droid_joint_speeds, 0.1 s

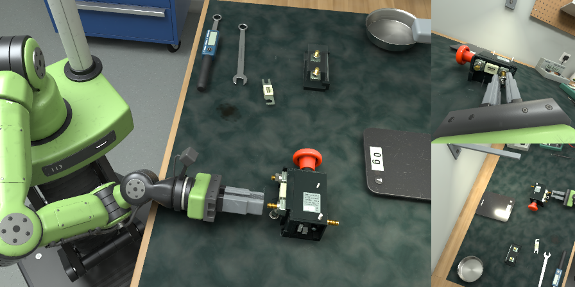R joints 32 101 53 123 -51 -37 22, 472 245 954, 72 70 0, 61 -62 50, 16. Torso joints 225. Camera 739 -54 1672, -47 36 -80, 60 80 0

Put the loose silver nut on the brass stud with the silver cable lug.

[-0.01, -0.02, 0.01, -0.02, 0.02, -0.01, 0.04, 1.00, 0.000]
